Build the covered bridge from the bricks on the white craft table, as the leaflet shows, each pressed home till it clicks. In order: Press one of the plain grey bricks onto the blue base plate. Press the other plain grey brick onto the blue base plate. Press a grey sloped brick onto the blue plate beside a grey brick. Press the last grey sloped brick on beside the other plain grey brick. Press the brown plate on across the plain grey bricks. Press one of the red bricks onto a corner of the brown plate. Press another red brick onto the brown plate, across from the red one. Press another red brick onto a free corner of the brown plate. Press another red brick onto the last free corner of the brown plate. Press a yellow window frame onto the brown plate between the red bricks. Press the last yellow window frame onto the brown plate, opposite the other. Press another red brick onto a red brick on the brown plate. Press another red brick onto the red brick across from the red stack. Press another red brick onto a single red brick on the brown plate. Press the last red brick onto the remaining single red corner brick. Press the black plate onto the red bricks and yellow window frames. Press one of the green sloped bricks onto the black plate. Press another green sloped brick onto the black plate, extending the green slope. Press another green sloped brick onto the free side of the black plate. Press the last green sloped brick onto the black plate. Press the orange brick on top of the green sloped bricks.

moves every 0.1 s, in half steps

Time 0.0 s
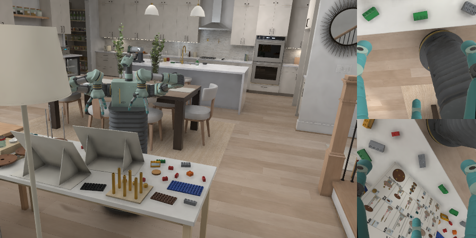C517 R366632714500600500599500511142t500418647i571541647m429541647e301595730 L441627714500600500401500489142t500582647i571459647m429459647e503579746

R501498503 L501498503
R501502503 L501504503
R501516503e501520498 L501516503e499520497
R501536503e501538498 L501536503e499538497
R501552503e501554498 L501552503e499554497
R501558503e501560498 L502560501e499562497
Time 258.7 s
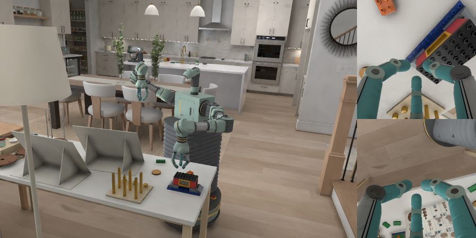C517 R434622771500600500542500409018t500483647i515508647m485508647e417592832 L510679607500600500580500440024t500520647i517490646m483490647e574622635

L450494612500608500500
L452498604500608500500i500500501
L454498598500608500500
L455498592502608501500
L454498589502608501500
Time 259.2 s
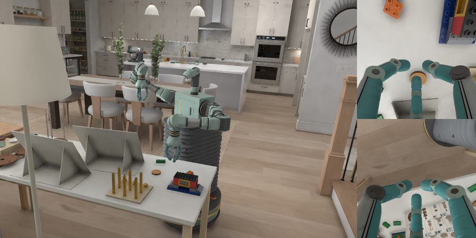C517 R434622771500600500542500409018t500483647i515508647m485508647e417592832 L499678629500600500514500401023t500519647i517490647m483490647e569620635

L455498585502608501500
L454500582500608500500
L454500579500608500500
L450500577500608500500
L449500575500608500500
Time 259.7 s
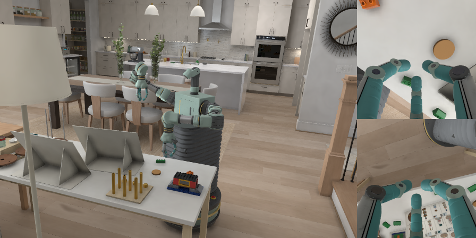C517 R434622771500600500542500409018t500483647i515508647m485508647e417592832 L490679644500600500451500413023t500519647i517490647m483490647e559618636

L446502572500608500500
L447504571500608500500
L444504569502608501500
L442504568502608501500
L441504565502610501500
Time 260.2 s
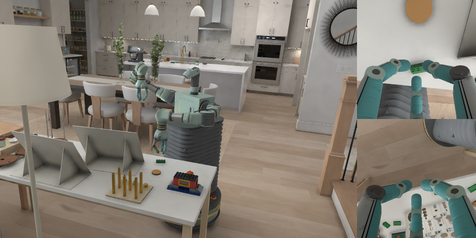C517 R434622771500600500542500409018t500483647i515508647m485508647e417592832 L478680659500600500403500474023t500519647i517490647m483490647e546615639

L439504566499610502500
L437504565499610502500
L433504562499608502500
L431506563500608500500
L427506561500608500500
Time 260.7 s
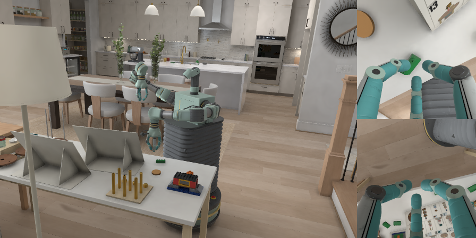C517 R434622771500600500542500409018t500483647i515508647m485508647e417592832 L467681670500600500408500539023t500519647i517490647m483490647e530613645

L424508563502608501500
L419508563502608501500
L415510565502608501500
L410512567499610502500
L405514571499608502500
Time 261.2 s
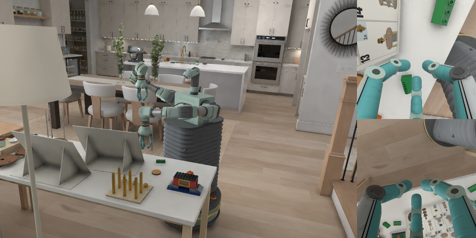C517 R434622771500600500542500409018t500483647i515508647m485508647e417592832 L449683683501600500463500593023t500519647i517490647m483490647e513612656

L398518574499604502500
L397522575501596503500
L414532564501576503500
L437538548501552503500
L466532528499528502500
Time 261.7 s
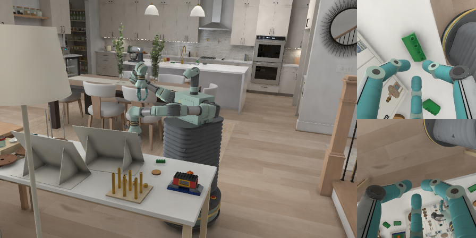C517 R434622772500600500542500409018t500483647i515508647m485508647e417592832 L432688695500600500518500598023t500519647i517490647m483490647e496615672

hold
hold
hold
hold
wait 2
L503498499
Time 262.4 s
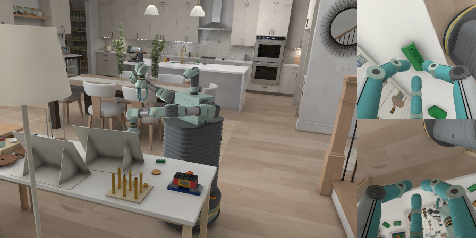C517 R434622771500600500542500409018t500483647i515508647m485508647e417592832 L429691698500600500526500596023t500519647i517490647m483490647e494617675

L504498498
hold
hold
hold
L501514498i499501500m501500500
L499532497501500498500t500496499i494503498m505503498
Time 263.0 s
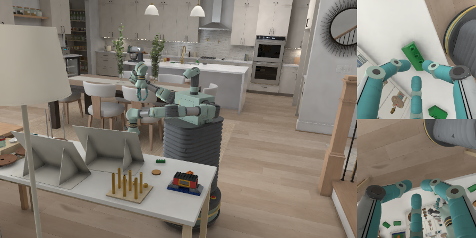C517 R434622772500600500542500409018t500483647i515508647m485508647e417592832 L429692697500600500526500597022t500519647i517490647m483490647e494618674

L499542497t500498500i498501500m502501500
L501540498t500496499i495503498m505503498
L503526499t500500501i501500500m500500501
Lt500501500
Li502499501
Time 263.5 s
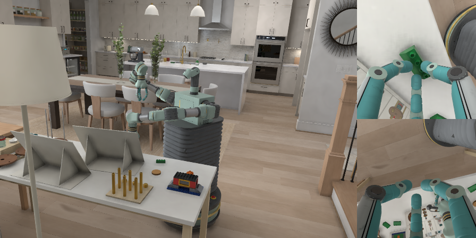C517 R434622771500600500542500409018t500483647i515508647m485508647e417592832 L428699697501600500526500596017t500517647i514492646m486492647e493622675

hold
hold
Lt500496500i497502500m504502500
Li496502500m505503500
Lt500496500i495502500m505503500
Lt500496500i495502500m505503500
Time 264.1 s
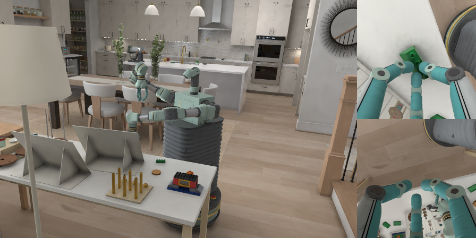C517 R434622771500600500542500409018t500483647i515508647m485508647e417592832 L428699697501600500526500596008t500513646i511494647m490494647e493622675

Lt500496501i495503500m505503500
Lt500496501i495503500m505503500
Lt500495500i495503500m504503499
Li497502499m502501499
Lt500494497i494504496m507504496
Lt500492496i490506494m512507494
Lt500492496i490506494m512507494
hold
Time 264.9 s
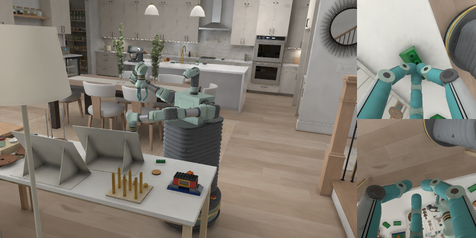C517 R434622771500600500542500409018t500483647i515508647m485508647e417592832 L428699697501600500526500596000t500508647i507496647m495497648e493622675

Lt500492496m511507493
hold
R500502500500498500500 L504496500
R482524506500486500500 L509476496500498500500
R458552512500470500500 L518452490501492503500
R434582520500446500500 L546430472501474503500i489506494
R417600524500426500500 L579422452501452503500
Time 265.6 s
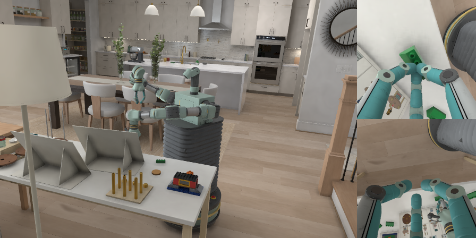C517 R427630773500600500557500418018t500483647i515508647m485508647e416596836 L432692695500600500520500598000t500508647i507497647m495497648e496619672

R412608525500412500500 L608422435500430500500t500491495i489506493
R413608524499406502500 L623428425500412500500m512507492
R415606523499402502500 L626436425501402498500t500490495i488507493m513508492
R414606525499400502500 L622442424501398498500i487507492m513508491
R411608527499402502500 L614448425501396498500
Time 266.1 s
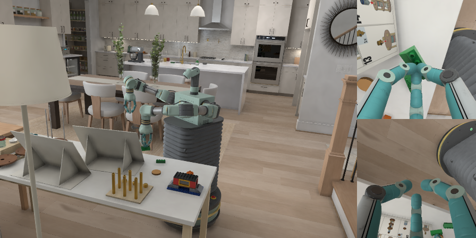C517 R410651778501600500595499468018t500483647i515508647m485508647e416608845 L454679681499600500462500592000t500508647i506496647m495497648e516609654

R409610526499406502500 L606454422500394500500
R414604525501420503500 L599460420500394500500
R425590522501438503500 L593466414500394500500
R451560515501460503500 L585472407501394498500
R473532509 L581476402501394498500
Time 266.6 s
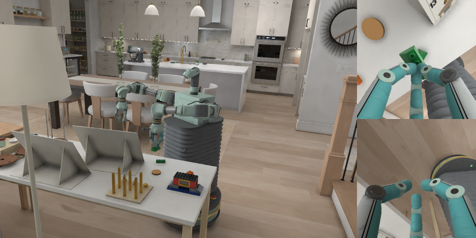C517 R395669782501600500599499513018t500483647i515508647m485508647e416616848 L472673664499600500411499545000t500508647i506496647m495497647e537606643

L576480396501396498500
L571484389498396499500
L565488378498396499500
L563492370498396499500
L563494360500398500500
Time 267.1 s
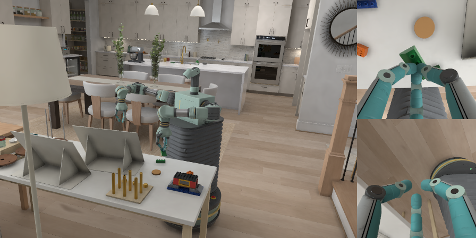C517 R394670782500600500599500515018t500483647i515508647m485508647e417616849 L484670644500600499401500484000t500508647i506496647m495497647e554607638

L564496354500402500500
L560496361500416500500
L552498377500434500500
L535498416498458499500
hold
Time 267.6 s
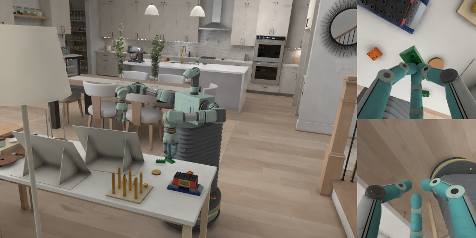C517 R394670782500600500599500515018t500483647i515508647m485508647e417616849 L494670618500600500425500434000t500508647i506496647m495497647e563609637

hold
hold
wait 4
R501496498
L501498503
hold
